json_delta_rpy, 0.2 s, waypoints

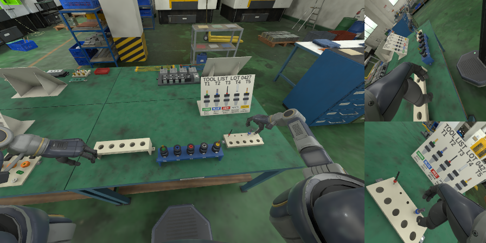R 543 -507 108, 0 0 -100, 93 37 0, 50, tips 15 14 124, 24 79 125, 7 79 125, -10 40 66, -22 39 60. L 341 373 256, 0 0 -100, -25 97 0, 40, tips 15 -19 124, 24 -74 125, 7 -74 125, -10 -40 66, -21 -39 60. Base. Camera 110 -8 743, 64 -6 -77, -9 -100 0

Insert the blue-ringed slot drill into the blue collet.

{"right": {"position": {"x": 4.4, "y": -11.1, "z": -14.2}, "rotation": {"roll": -0.5, "pitch": 0.1, "yaw": 2.7}, "thumb": {"thumb_x": 0.2, "thumb_y": -0.1, "thumb_z": 0.0}, "index": {"index_x": 0.0, "index_y": -0.1, "index_z": 0.0}, "middle": {"middle_x": -0.5, "middle_y": 0.6, "middle_z": 0.0}, "ring": {"ring_x": 0.0, "ring_y": 0.0, "ring_z": -0.5}, "little": {"little_x": 0.2, "little_y": 0.0, "little_z": 0.1}}, "left": {"position": {"x": -0.3, "y": 0.4, "z": 0.0}, "rotation": {"roll": -0.1, "pitch": 0.0, "yaw": 0.0}, "thumb": {"thumb_x": 0.1, "thumb_y": 0.5, "thumb_z": 0.0}, "index": {"index_x": 0.1, "index_y": 0.3, "index_z": 0.0}, "middle": {"middle_x": 0.0, "middle_y": 0.1, "middle_z": 0.0}, "ring": {"ring_x": 0.0, "ring_y": -0.1, "ring_z": -0.5}, "little": {"little_x": -0.2, "little_y": -0.4, "little_z": -0.4}}, "base": {"forward": 0.0, "left": -0.1, "turn_left": 0.0}}
